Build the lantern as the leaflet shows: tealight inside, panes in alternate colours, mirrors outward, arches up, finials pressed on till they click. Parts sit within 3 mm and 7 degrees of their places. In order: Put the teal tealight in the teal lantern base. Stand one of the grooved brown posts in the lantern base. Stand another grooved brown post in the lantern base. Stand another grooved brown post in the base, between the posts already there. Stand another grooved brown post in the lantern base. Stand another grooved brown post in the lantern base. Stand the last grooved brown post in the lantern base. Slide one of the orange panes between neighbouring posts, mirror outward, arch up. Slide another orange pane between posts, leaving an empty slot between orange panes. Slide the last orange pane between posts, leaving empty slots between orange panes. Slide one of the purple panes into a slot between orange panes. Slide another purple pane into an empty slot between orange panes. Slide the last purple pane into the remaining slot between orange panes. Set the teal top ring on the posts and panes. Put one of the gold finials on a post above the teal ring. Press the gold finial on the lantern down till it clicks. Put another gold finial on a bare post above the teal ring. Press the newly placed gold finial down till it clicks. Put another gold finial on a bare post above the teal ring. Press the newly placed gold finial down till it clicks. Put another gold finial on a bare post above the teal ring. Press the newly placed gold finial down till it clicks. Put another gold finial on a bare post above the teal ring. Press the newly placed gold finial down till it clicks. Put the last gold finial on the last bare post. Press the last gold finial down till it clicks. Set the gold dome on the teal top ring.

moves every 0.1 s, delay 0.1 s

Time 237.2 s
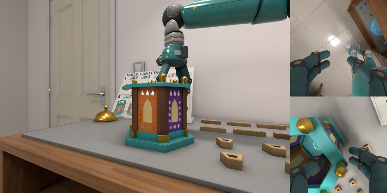C500 R522501347500600499582501557042t500470645i512529646m488529647e590448316 L402470245500600500591500542035t500527645i512475646m488475646e375442182 E475500

R501520501
R500514500
R499512500
R500514500
R501514500
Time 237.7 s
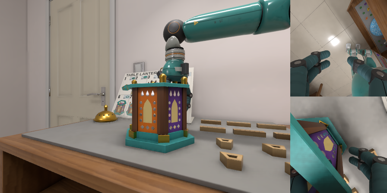C500 R522508347499600500582501557042t500470645i512529646m488529647e590450317 L402470245500600500591500542035t500527645i512475646m488475646e375442182 E475500

R502512500
R502504500
R501493499
R499478499
R497462498e494485498
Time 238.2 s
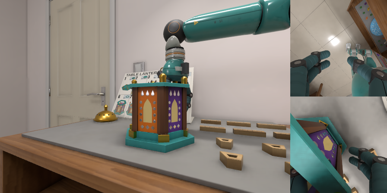C500 R522506347500600499582501557042t500470645i512529646m488529647e590449316 L402470245500600500591500542035t500527645i512475646m488475646e375442182 E475500

R498455498e494483497
R499457499e493485498
R500466500
R500476500
R500488500
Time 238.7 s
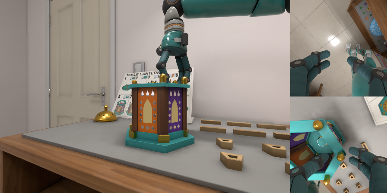C500 R522485346500600499582501557042t500470645i512529646m488529647e587442315 L402470245500600500591500542035t500527645i512475646m488475646e375442182 E475500

hold
hold
hold
R502491501t500505500i500495500m500495500
R507481503500501500500
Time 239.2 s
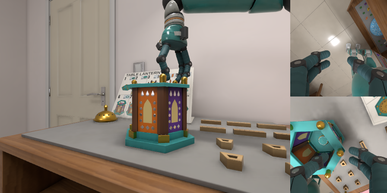C500 R522482346500600499582501557041t500471645i512528646m488529647e587442315 L402470245500600500591500542035t500527645i512475646m488475646e375442182 E475500

R519476508500506500500t500505500m500495500
R531477514500512499500
R542487517500518499500t500510497i500493498m500492498
R548497519500523500500t500503499i500498499m500498499
R550503520500526500500t500499500i500500501m500500501
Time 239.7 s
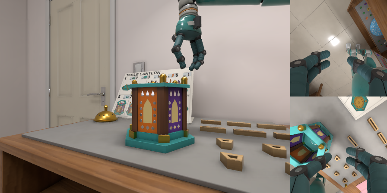C500 R540473354500600499594501533023t500481644i512521645m488520645e594441311 L402470245500600500591500542035t500527645i512475646m488475646e375442182 E475500

R550504519500526499500i500502501m500503501
R550504517500525499500m500502501e518502488
R551503516501526499500
R551502513501526499500
R552504510500526499500
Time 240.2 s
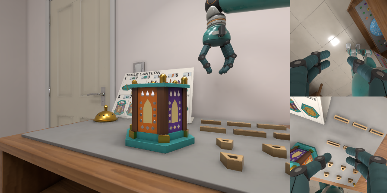C500 R568475363500600499599500484029t500476645i512523646m488523647e604444305 L402471245500600500591500542035t500527645i512475646m488475646e375442182 E475500

R552504507500526500500
R553503504501527499500
R553502501501526499500
R553503499500525499500
R552503497500525499500
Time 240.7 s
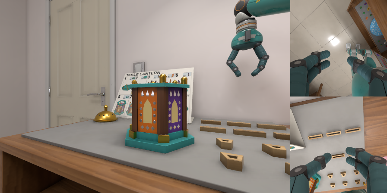C500 R597477365500600499579500439030t500476645i512523646m488523647e612447298 L402471245500600500591500542035t500527645i512475646m488475646e375442182 E475500

R552504495500526499500
R550510494500525500500
R547517495501523500500
R538528496501518499500
R526537498500512499500
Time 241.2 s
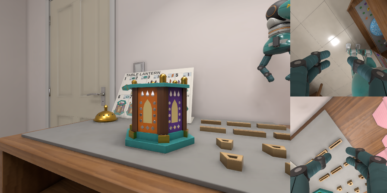C500 R623485362499600500545500411030t500476645i512523646m488523647e618449292 L402471245500600500591500542035t500527645i512475646m488475646e375442182 E475500

R514535499500506499500
R504525500500502500500
R501514499
hold
hold
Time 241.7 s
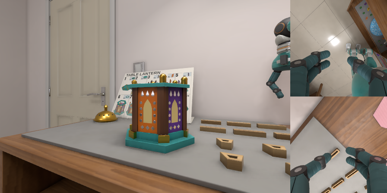C500 R627497362500600499540499408030t500476645i512523646m488523647e620451289 L402471245500600500591500542035t500527645i512475646m488475646e375442182 E475500

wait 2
B501502498
B503505495
B504508492
B505511489
B507514486
